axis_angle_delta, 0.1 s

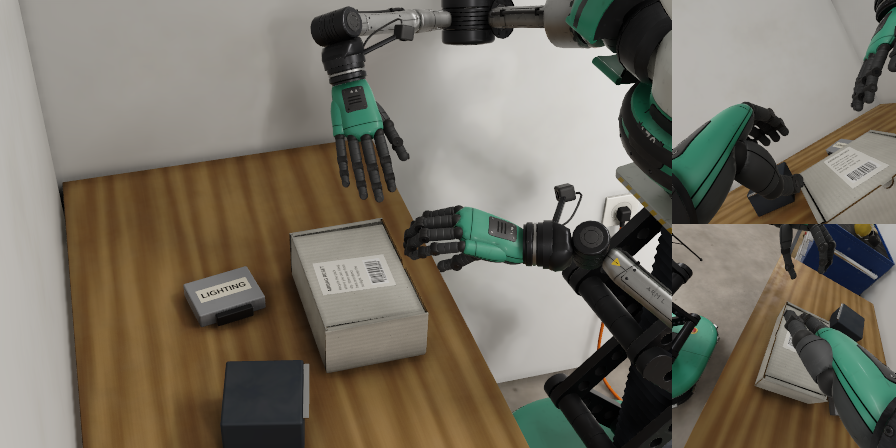R 460 -227 187, -19 -3 -98, 20 98 -7, 29, tips 55 104 74, 27 143 97, 4 153 102, -18 145 98, -40 123 85. L 476 22 199, 60 -44 -67, -65 21 -73, 55, tips 15 -12 124, 21 -81 125, 4 -82 125, -13 -82 121, -27 -84 109. Base. Camera 968 1063 1133, -25 -75 -61, -94 33 -1

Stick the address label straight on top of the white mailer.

done
